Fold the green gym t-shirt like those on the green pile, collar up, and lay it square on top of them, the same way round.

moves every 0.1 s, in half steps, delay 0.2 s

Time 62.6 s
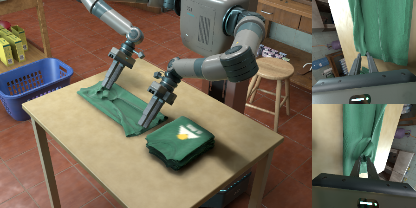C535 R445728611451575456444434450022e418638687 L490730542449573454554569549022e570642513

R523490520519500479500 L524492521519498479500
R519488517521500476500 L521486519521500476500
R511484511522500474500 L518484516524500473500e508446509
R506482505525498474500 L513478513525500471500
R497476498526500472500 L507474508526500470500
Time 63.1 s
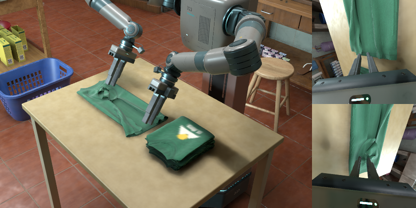C535 R450726615464587467435451442022e419630690 L495728546462585465564552557022e572634513

R490474490528500471500e511452509 L503470502529500469500
R484472485526500470500e512462501 L498468499529500469500
R480472480525500471512 L495466496528500471512
R479470479524500473500 L494466495526500472500
R479474479521500476500 L491468495525500474500
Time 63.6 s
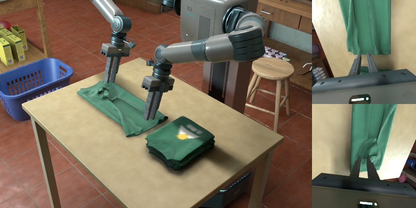C535 R448722614481597483428474435022e421621692 L495723547480596481571528564022e573625516

R480476480519500479500 L492472494521500476500
R481480483515500481500 L494476495517500481500
R485484486511500486500 L495480496514500485500
R490486490507500490500 L496486499510500490500
L498492499
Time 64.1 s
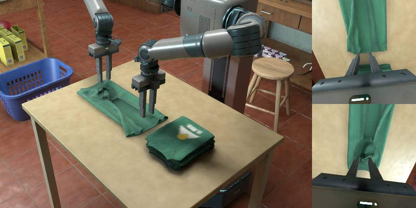C535 R443717609497600497426496433034e422622688 L493718545496600497574505567034e570624517

hold
hold
R500498503500500500500
hold
hold
R498500496 L493498500500500500466
